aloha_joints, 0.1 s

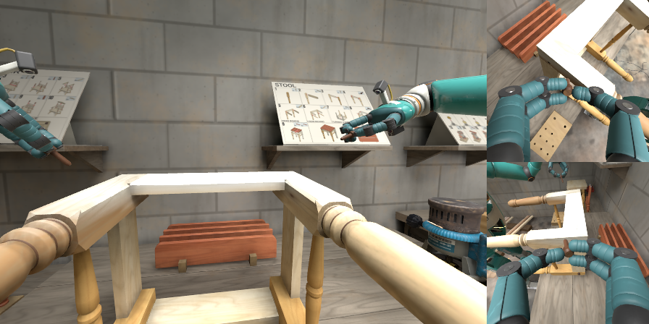R joints 77 55 -21 33 120 -112 7, 564 -316 1121, -3 91 -41, 100 3 -1, 5, tips 0 -13 129, 12 9 131, -12 8 131. L joints 54 54 -3 98 89 -97 76, 517 234 1087, 28 -58 -76, -83 -55 12, 5, tips 0 14 129, 12 -9 131, -12 -8 131. Torso joints 475. Base. Head -9 4. Camera 198 -14 1093, 98 -16 -8, -16 -99 0
[0.950, 0.950, -0.051, 1.719, 1.553, -1.692, 1.328, 0.04, 0.000, 0.014, 0.129, 0.012, -0.009, 0.131, -0.012, -0.008, 0.131, 1.345, 0.965, -0.361, 0.571, 2.089, -1.949, 0.131, 0.04, 0.000, -0.013, 0.129, 0.012, 0.009, 0.131, -0.012, 0.008, 0.131, 0.475, 0.000, 0.000, 0.000, -0.159, 0.075]

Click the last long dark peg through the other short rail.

[0.953, 0.956, -0.051, 1.724, 1.556, -1.689, 1.331, 0.00, 0.000, 0.012, 0.129, 0.012, -0.007, 0.130, -0.012, -0.006, 0.129, 1.337, 0.964, -0.330, 0.589, 2.072, -1.951, 0.143, 0.01, 0.000, -0.011, 0.127, 0.012, 0.007, 0.129, -0.012, 0.007, 0.131, 0.472, 0.000, 0.000, 0.000, -0.158, 0.075]
